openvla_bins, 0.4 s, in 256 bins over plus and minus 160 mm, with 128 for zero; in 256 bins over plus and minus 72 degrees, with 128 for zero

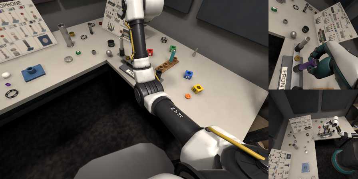R -1 -255 591, -3 58 81, -36 -77 53, 14, tips 14 31 124, 24 58 126, 6 61 125, -10 43 56, -22 42 50. Base. Head -18 48. Camera 542, 3 -58 -81

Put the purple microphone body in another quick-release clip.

128 132 135 128 128 128 1 128 128 128 128 128 128 128 128 128 128 128 128 128 128 128 128 128 128 128 128
